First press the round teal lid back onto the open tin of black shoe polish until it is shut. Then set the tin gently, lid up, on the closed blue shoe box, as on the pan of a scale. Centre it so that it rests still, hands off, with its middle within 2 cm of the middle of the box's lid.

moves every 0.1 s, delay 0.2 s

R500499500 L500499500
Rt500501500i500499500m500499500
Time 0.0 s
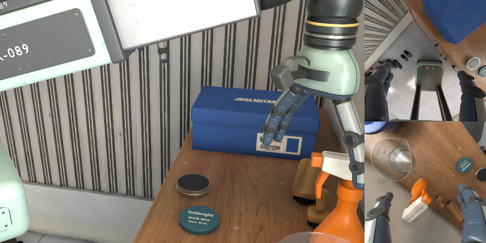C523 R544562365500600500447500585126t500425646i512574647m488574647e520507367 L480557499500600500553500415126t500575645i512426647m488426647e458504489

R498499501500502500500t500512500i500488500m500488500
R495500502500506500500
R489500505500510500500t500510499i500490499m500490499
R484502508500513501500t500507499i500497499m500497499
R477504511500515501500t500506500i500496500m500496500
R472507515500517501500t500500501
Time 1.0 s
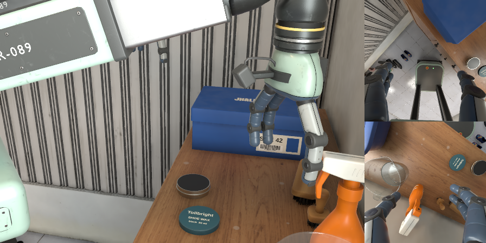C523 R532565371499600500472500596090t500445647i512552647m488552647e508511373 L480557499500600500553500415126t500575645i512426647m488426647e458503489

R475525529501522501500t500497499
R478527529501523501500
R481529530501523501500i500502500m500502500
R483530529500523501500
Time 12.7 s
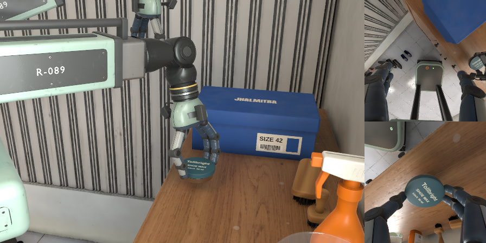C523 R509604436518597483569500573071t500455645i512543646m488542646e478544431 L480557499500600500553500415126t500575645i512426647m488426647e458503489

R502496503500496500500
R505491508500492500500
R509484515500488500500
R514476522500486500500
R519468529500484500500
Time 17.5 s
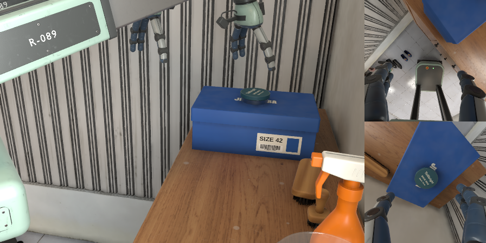C523 R547558494522597510458500591125t500429646i512570646m488571647e515505471 L480557499500600500553500415126t500575645i512426647m488426647e458503489

hold
hold
hold
hold
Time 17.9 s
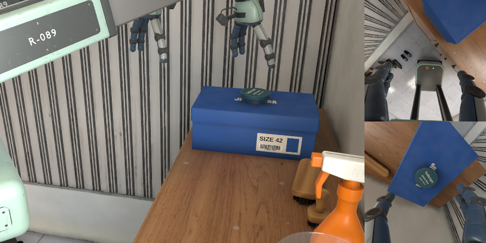C523 R547558494522597510458500591125t500429646i512570646m488571647e515505471 L480557499500600500553500415126t500575645i512426647m488426647e458503489

hold
hold
hold
hold
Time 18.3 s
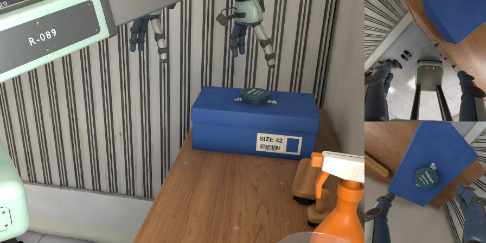C523 R547558494522597510458500591125t500429646i512570646m488571647e515505471 L480557499500600500553500415126t500575645i512426647m488426647e458503489

done
